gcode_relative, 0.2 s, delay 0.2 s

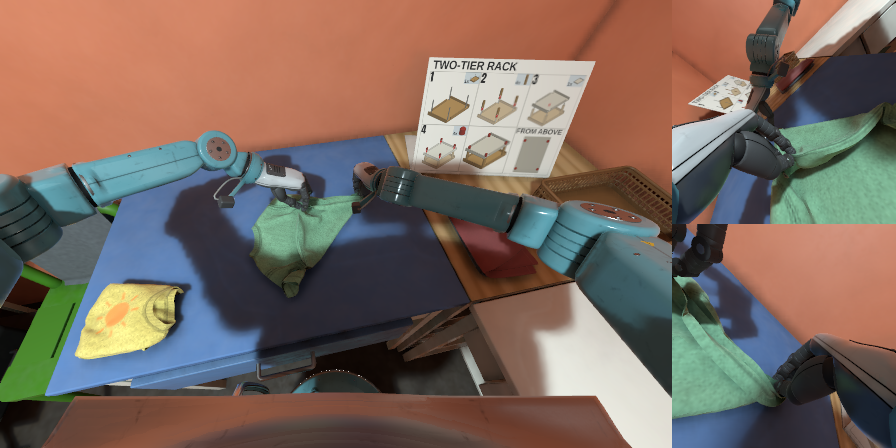R 625 -67 805, 23 7 -97, 93 28 24, 0, tips 14 44 122, 21 52 125, 4 53 125. L 540 91 846, 4 -17 -98, -20 96 -17, 0, tips 15 -47 122, 23 -56 126, 3 -50 124. Base. Head 0 55. Camera 155 0 1314, 57 0 -82, 0 -100 0

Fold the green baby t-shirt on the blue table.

T1 G91 G1 X0.0 Y0.0 Z0.0 A0.0 B0.3 C1.8 S0.0
T2 G91 G1 X-2.6 Y-4.0 Z3.7 A0.5 B0.3 C-0.5 S0.0
